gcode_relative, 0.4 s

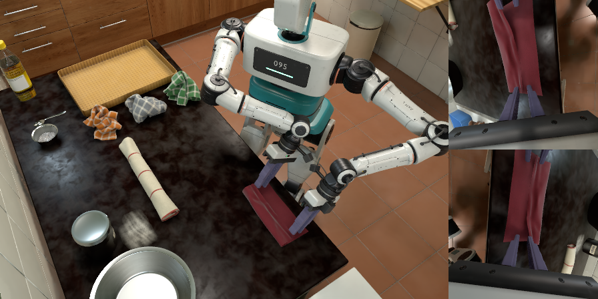R 397 85 797, 45 -24 -86, 77 -39 51, 22. L 493 265 787, 46 -23 -86, -76 40 -51, 22. Base. Camera 1124 366 1897, -55 -33 -77, -51 86 0

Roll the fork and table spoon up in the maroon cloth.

T1 G91 G1 X-7.7 Y3.6 Z1.9 A3.2 B5.9 C0.2 S21.7
T2 G91 G1 X-8.9 Y5.6 Z6.2 A3.0 B6.1 C0.0 S21.7
